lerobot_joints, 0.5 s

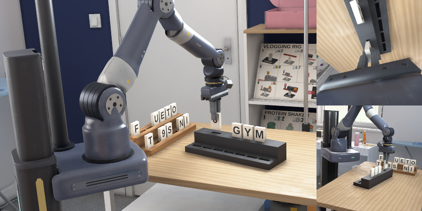R joints -22 47 78 0 55 83, 530 187 931, 0 1 -100, -88 -47 -1, 11. Torso joints 544. Base. Camera -296 -1511 1472, 32 91 -25, 93 -35 -7
{"j1.pos": -21.5, "j2.pos": 46.6, "j3.pos": 78.1, "j4.pos": 0.3, "j5.pos": 54.9, "j6.pos": 83.3, "grip.pos": 10, "t1.pos": 543.5, "forward.pos": 0.0, "left.pos": 0.0, "turn_left.pos": 0.0}

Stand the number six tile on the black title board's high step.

{"j1.pos": -21.5, "j2.pos": 47.6, "j3.pos": 77.9, "j4.pos": 0.3, "j5.pos": 54.6, "j6.pos": 83.2, "grip.pos": 0, "t1.pos": 543.6, "forward.pos": 0.0, "left.pos": 0.2, "turn_left.pos": 0.0}
